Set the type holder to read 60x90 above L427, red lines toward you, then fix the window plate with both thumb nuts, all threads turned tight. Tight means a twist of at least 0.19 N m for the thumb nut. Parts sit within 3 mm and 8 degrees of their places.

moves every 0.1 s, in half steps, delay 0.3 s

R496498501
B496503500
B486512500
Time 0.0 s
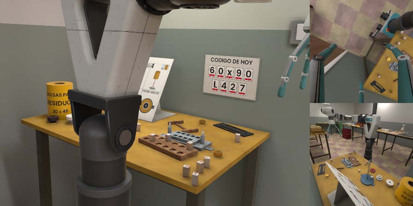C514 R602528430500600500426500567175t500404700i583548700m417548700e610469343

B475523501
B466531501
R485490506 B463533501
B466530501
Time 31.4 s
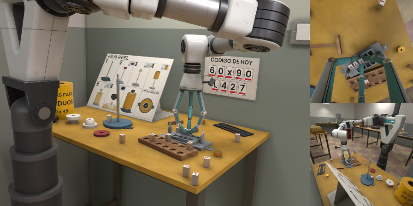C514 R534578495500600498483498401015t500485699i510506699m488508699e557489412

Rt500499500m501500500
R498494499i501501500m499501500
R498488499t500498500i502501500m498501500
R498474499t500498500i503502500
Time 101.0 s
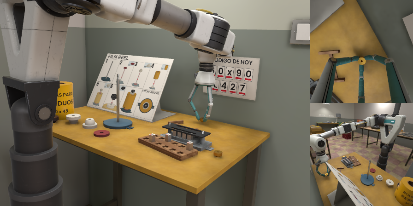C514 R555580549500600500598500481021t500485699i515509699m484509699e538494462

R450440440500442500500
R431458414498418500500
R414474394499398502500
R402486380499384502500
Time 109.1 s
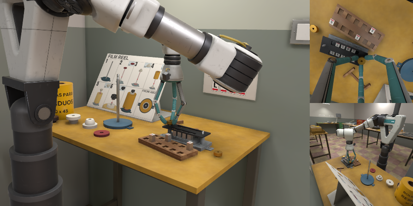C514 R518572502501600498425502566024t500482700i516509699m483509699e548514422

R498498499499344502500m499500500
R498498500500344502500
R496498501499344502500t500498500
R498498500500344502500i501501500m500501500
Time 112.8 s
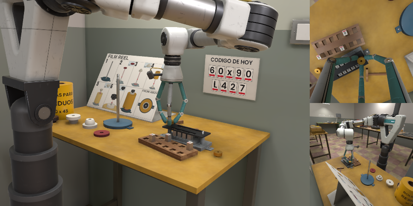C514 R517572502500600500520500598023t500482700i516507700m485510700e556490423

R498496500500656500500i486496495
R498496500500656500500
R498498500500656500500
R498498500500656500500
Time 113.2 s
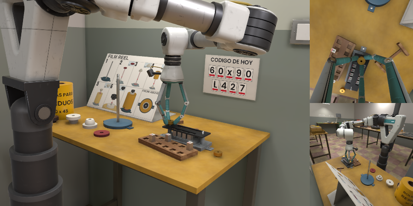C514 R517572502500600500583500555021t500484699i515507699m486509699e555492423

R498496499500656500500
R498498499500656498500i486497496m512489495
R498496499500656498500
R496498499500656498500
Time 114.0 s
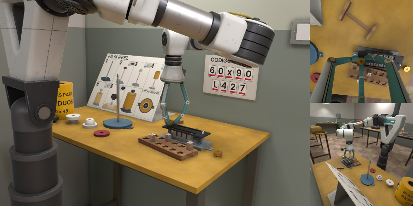C514 R518572502500600500539500408021t500484699i514508699m485509699e554499422

R496498499500656500500
R496498501500656500500
R496498501500658500500
R496496501500658500500
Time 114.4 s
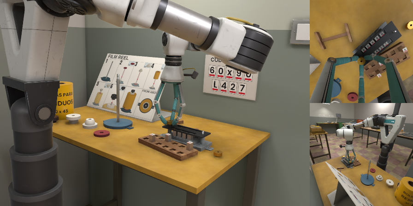C514 R518572502499600500454500411021t500484699i514508699m485509699e553502421

R496498501500656500500
R496498501500656498500
R497498503500656500500
R497498503500654500500
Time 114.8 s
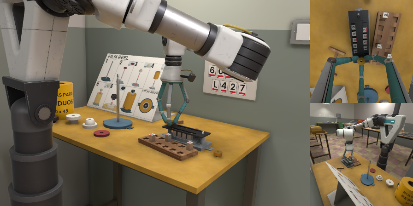C514 R518572502500600500402500479021t500484699i514508699m485509699e551507420

R497498503500642500500
R499498502500620500500
R499496502500582500500i486497495m512489494
hold
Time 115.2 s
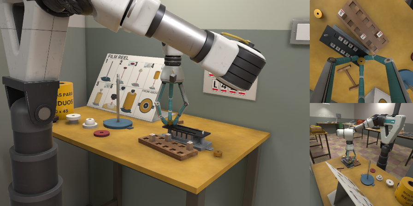C514 R517572502500600500420500561021t500483699i514508699m485509699e549512420

hold
hold
hold
hold
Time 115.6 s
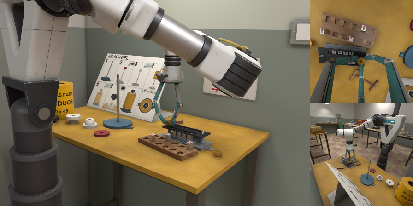C514 R517572502500600500454500589021t500483699i514508699m485508699e547516420

R499496502500466498500t500505499i493498498m507495498
R499496502500430498500t500501500i500500501m500500501
R499496502500392500500t500499500i501500500m499501500
R500498502500366500500t500499499i501501499
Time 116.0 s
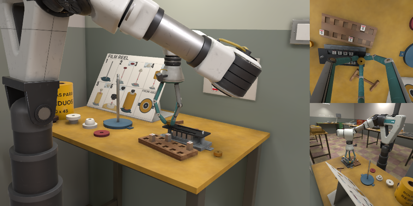C514 R517572502500600500455500589021t500483699i514508699m485508699e547516420

R500498500500352500500t500499499i502501499m498501499
R498498500500346500500t500498500i502501500m498502500
R498498499500344500500i502501500
R498498500500344500500
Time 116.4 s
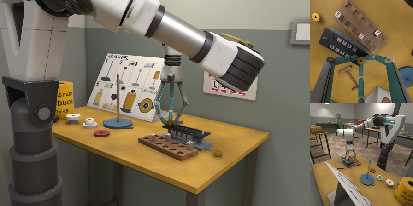C514 R517572502500600500413500549025t500481699i516510699m483509699e549513421

R498498499500344500500t500499500i502501500m499500500e516464496
R496498499500344500500t500499500m499501500
R498498499500344500500t500499500
R498498500500344500500t500499500
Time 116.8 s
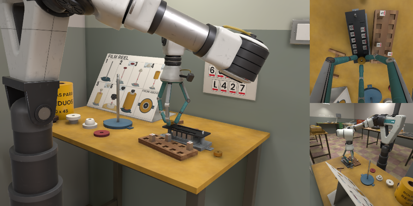C514 R518572502500600500406500465030t500479699i518511699m481510699e551508421

R498498500500344500500
R498496500500344500500
R496498499500344500500
R498498499500344500500
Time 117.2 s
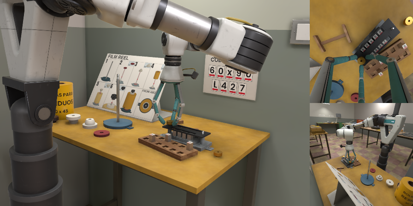C514 R518572502500600500467500405032t500478699i519511699m481511699e553503421

R498498500500344500500
R498498500500344500500
R496496501500344500500
R496498499500344500500
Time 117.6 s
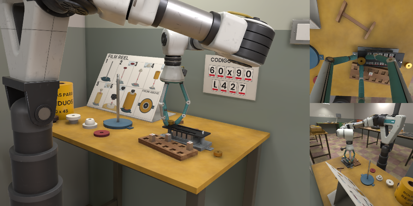C514 R517572502500600500552500415032t500477699i519511699m481511699e554499422

R498496499500344500500
R498498499500344500500
R498498500500342500500
R498498500500342500500
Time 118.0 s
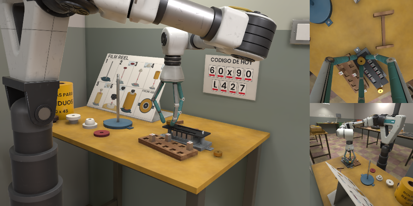C514 R517572502500600500599500485032t500477699i519511699m481511699e555496422

R498498500500344500500
R498498500500346500500
R498498500500360500500
R496498499500380500500e502482501
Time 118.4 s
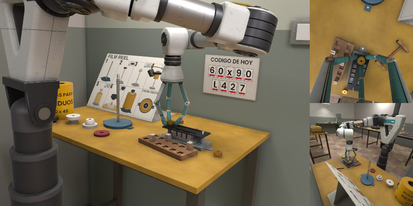C514 R517572502500600500574500567032t500477699i519511699m481511699e556493423

R496498499500420500500
R496496501500456500500
R498498499
hold
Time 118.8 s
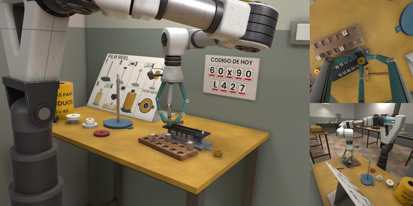C514 R518572502500600500508500600032t500477699i519511699m481511699e556490423

hold
hold
R498498500500502498500t500504500i497498500m504498500
hold
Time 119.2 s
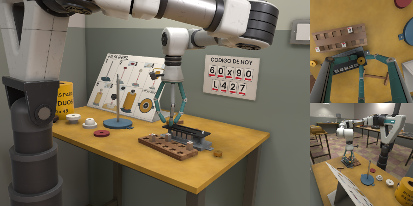C514 R517572502500600500495500600032t500477699i519511699m481511699e556489423

R496498501500508498500t500504500i497498500m504498500
R496498501500516500500t500504500i497498500m504498500
R496498501500538500500t500499500i497498500m503498500
R496498501500562500500t500502500i499499500m501499500
R498498500500596500500t500507498i494497498m506496498
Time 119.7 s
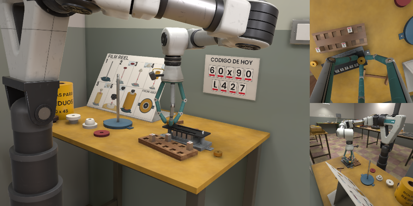C514 R518572502500600500497500600025t500481699i516510699m485509699e556489423

R498498499500624500500t500511497i488495496m511492496
R498498499500644500500t500511496i486494495m513490494
R498498500500652500500i486495495
R498498500500656500500
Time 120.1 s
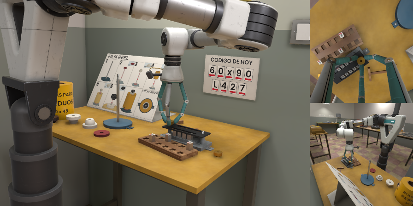C514 R517572502500600500535500594022t500482699i516508699m486509700e556490423

R498496500500656500500
R498498499500656500500m512490495
R498498499500656500500
R496498499500656500500
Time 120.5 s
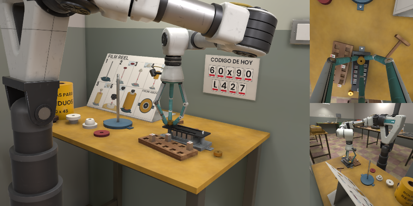C514 R518572502500600500593500536021t500483699i515508699m486509699e555493423

R496498499500656500500e496514493
R496496501500656500500
R496498501500656500500
R496498501500656500500
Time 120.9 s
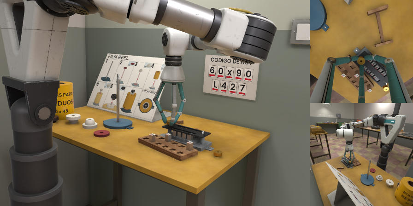C514 R518572502499600500587501451021t500483699i515508699m486509699e555497422

R496496501500658500500
R496498501500658500500
R496498501500656500500t500509498i486496496m511489495
R496498501500656500500
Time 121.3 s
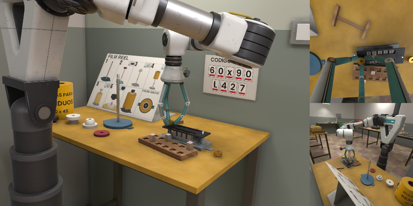C514 R518572502499600500519501402021t500483699i515508699m486509699e554499421

R496498501500656500500
R496498501500656500500
R496498501500656500500
R498498500500656500500
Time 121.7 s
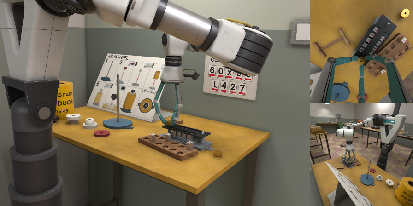C514 R518572502500600501436500423021t500483699i515509699m486509699e553503420

R499498502500658500500e491524498
R499498502498658500500
R499498502500654500500
R498498500500640500500
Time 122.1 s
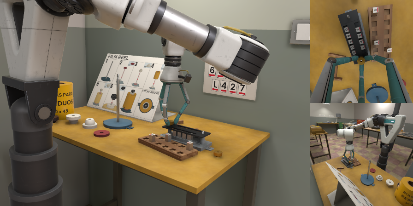C514 R517572502500600501400500500021t500483699i514509699m486509699e551508420

R498498500500620500500
R498498500500582500500
Rt500509497i487494495m512489495
Ri489492496
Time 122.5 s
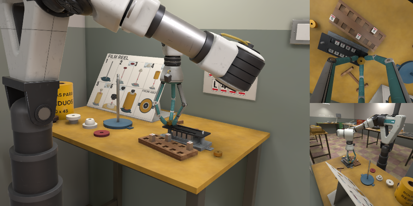C514 R517572502500600500433500574021t500483699i514509699m486509699e549513420

hold
hold
hold
R498498499500468498500t500505499i495496498m506495498
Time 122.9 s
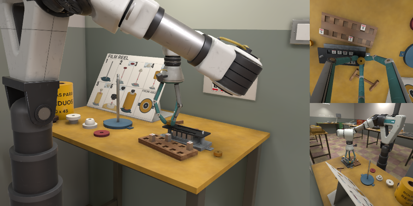C514 R517572502500600500455500589021t500482699i513510699m486508699e548515420

R498498499500432498500t500501500i499500500m500500501
R500498500500392500500t500499500i501500500m499501500
R500498500500368500500t500498500i502500500
R500498500500354500500t500498500i502500500m499501499
R498498500500348500500t500498500i502500500m498501500
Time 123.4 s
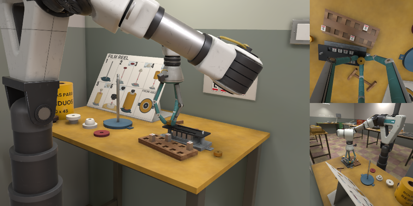C514 R517572502501600500443500582022t500482699i514511699m485509700e548514420

R496496501500344500500m498502500
R496498499500344500500
R496498499500344500500t500499500i501500500m498501500
R498498499500344500500i502500500
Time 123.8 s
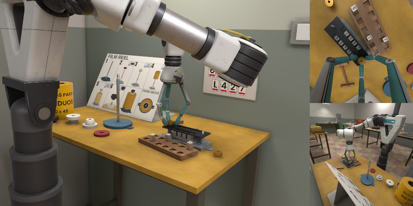C514 R518572502500600501402500519027t500479700i516512699m483510699e550509420

R498496500500344500500t500499500i502500500
R498498500500344500500m499500500
R498498500502344500500i501500500
R498498500502344500500
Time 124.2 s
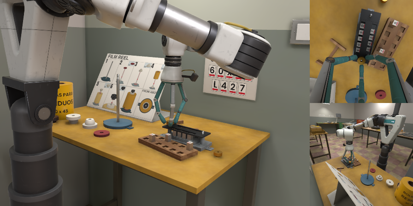C514 R517572502500600500423500436031t500478700i518512699m481511699e552505421

R498496499500342500500
R496496499500342500500e508472500
R496498501500344500500
R496498501500344500500
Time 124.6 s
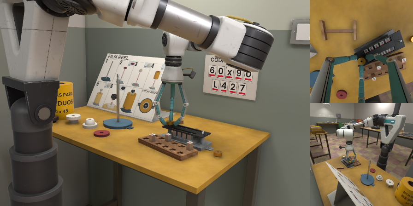C514 R518572502500600500500500400033t500477700i519512699m480511699e553501421

R498498500500344500500
R498498499500344500500
R498498500500344500500
R496498499500344500500
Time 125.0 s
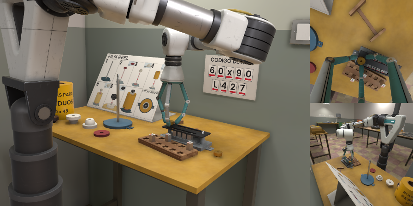C514 R517572502500600500577500436033t500477700i520512699m480511699e554497422

R496498501500344500500
R498498500500344500500
R498498499500344500500
R498498500500346500500
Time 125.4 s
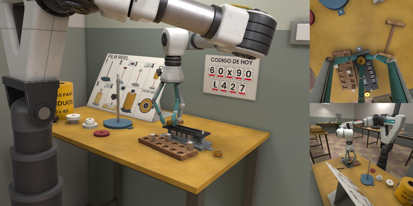C514 R518572502500600499598500518033t500477700i520512699m480511699e555494423

R498496500500358500500
R498498499500380500500
R498496500500420500500
R496498499500456500500
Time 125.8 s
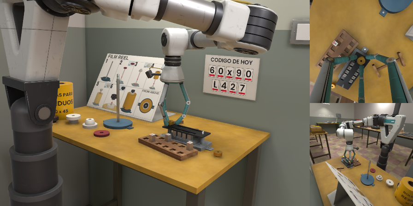C514 R518572502500600500549500587033t500477700i520512699m480511699e556491423

hold
hold
hold
hold
